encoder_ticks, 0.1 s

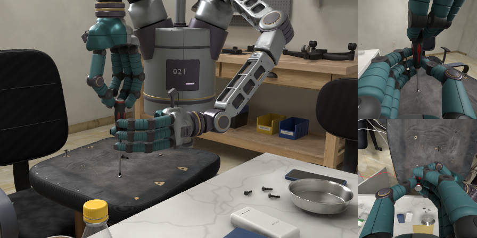R joints 21 57 29 73 -50 62 -115, 823 -261 206, 1 2 -100, -74 67 0, 10, tips 0 -17 229, 37 -2 229, 0 22 234, -37 21 235. L joints 24 99 32 70 76 43 -84, 832 -242 103, 44 -90 1, -90 -45 -1, 15, tips 0 24 229, 37 -23 234, 0 -19 235, -37 -10 236. Torso joints 175. Camera 2074 -178 461, -97 8 -25, 8 100 1
2290,2697,2376,2882,1479,2749,743,10,0,-17,229,37,-2,229,0,22,234,-37,21,235,2326,3176,2409,2841,2915,2538,1097,15,0,24,229,37,-23,234,0,-19,235,-37,-10,236,175

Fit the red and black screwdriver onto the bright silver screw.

2288,2713,2375,2875,1460,2753,686,0,0,3,220,37,-2,229,0,7,228,-37,4,229,2344,3190,2424,2859,2945,2507,1048,0,0,2,220,37,-8,228,0,-1,228,-37,7,227,173
